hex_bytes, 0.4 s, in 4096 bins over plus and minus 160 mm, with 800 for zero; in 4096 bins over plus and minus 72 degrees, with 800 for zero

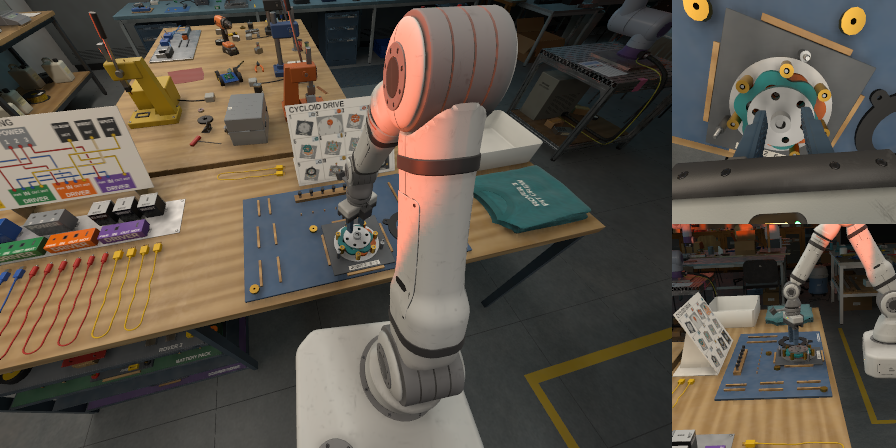R 62 619 482, 0 100 0, 78 0 62, 36. Base. Head -6 52. Camera 708, 0 79 62, 100 0 0

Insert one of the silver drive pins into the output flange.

C5A9A97E3800800800ABC800800800800800
